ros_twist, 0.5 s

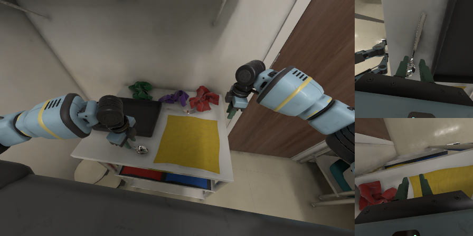R 592 -181 99, 0 0 -100, -100 2 0, 29. L 400 253 46, 0 1 -100, 99 -15 0, 29. Base. Head 8 50. Camera 177 11 517, 64 9 -76, 15 -99 0

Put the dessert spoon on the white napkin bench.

right_twist: {linear: {x: 0.000, y: 0.000, z: 0.000}, angular: {x: 0.00, y: 0.00, z: 0.00}}
right_gripper: {position: 0.029}
left_twist: {linear: {x: 0.000, y: 0.001, z: -0.019}, angular: {x: 0.00, y: 0.00, z: 0.00}}
left_gripper: {position: 0.029}
cmd_vel: {linear: {x: 0.000, y: 0.000}, angular: {z: 0.000}}
head: {pan: 0.00, tilt: 0.00}
